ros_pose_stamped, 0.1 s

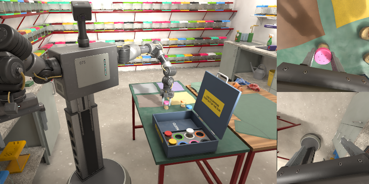R 473 -449 439, 0 0 -100, 0 -100 0, 110. L 202 610 49, 0 0 -100, 92 39 0, 46. Base. Camera 1059 -509 799, -67 62 -42, 68 73 0
right_pose: {position: {x: 0.4734, y: -0.4489, z: 0.4392}, orientation: {x: -1.000, y: 0.000, z: 0.000, w: 0.000}}
right_gripper: {position: 0.1100}
left_pose: {position: {x: 0.2021, y: 0.6099, z: 0.0493}, orientation: {x: -0.553, y: -0.833, z: 0.000, w: 0.001}}
left_gripper: {position: 0.0463}
base: {forward: 0.0000, left: 0.0000, turn_left: 0.000}

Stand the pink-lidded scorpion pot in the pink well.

right_pose: {position: {x: 0.4735, y: -0.4490, z: 0.4391}, orientation: {x: -1.000, y: 0.000, z: 0.000, w: 0.000}}
left_pose: {position: {x: 0.2019, y: 0.6095, z: 0.0491}, orientation: {x: -0.553, y: -0.833, z: 0.000, w: 0.001}}
left_gripper: {position: 0.0361}
